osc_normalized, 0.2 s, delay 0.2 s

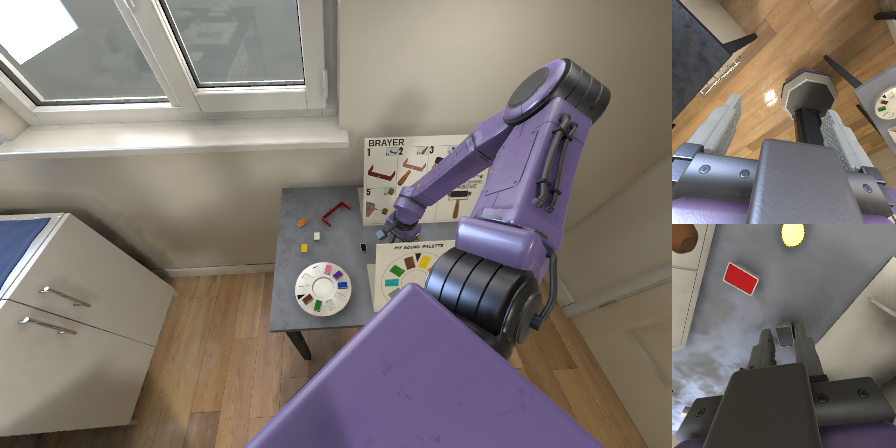R 291 -481 35, 0 0 -100, -100 -4 0, 25. L 468 310 437, 0 0 -100, 0 -100 0, 94. Base. Head -42 54. Camera 104 -49 736, 44 -39 -81, -67 -74 0

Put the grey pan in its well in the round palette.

[0.002, 0.000, -0.007, 0.000, 0.000, 0.000, 0.46, 0.000, 0.000, 0.000, 0.000, 0.000, 0.000, -1.00, 0.000, 0.000, 0.000, 0.000, 0.000]
